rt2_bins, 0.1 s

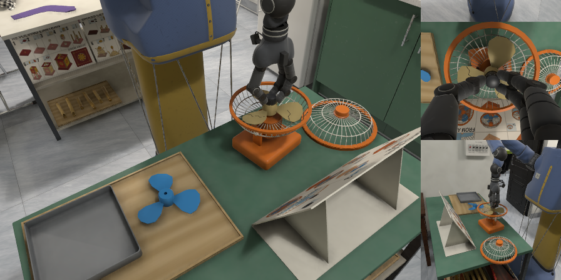R 573 13 202, 0 1 -100, 2 100 1, 19, tips 0 -21 175, 15 21 177, -15 21 177. Camera 1140 -468 755, -64 32 -70, 50 87 -5

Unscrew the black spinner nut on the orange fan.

0 129 128 128 128 127 164 248 128 128 128 128 128 128 128 128 128
